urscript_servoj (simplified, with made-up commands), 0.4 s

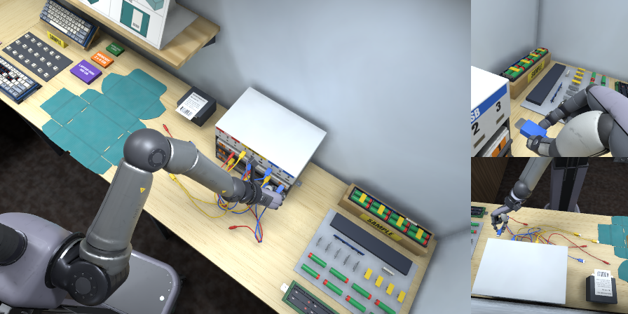R joints 126 0 -36 110 31 19 72, 480 -468 195, 63 -16 -76, -25 -97 0, 5, tips 14 27 105, 13 51 106, 6 38 53, -8 36 47. Torso joints 834. Base. Camera 81 -424 1130, 44 12 -89, 36 -93 5
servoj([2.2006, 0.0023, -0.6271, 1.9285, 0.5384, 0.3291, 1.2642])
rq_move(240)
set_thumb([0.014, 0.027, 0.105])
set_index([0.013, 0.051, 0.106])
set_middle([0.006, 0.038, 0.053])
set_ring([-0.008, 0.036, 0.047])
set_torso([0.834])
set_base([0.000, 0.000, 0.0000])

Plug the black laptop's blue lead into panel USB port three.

servoj([2.1869, 0.0614, -0.6048, 1.8637, 0.4778, 0.3482, 1.2434])
rq_move(255)
set_thumb([0.015, 0.038, 0.101])
set_index([0.015, 0.039, 0.102])
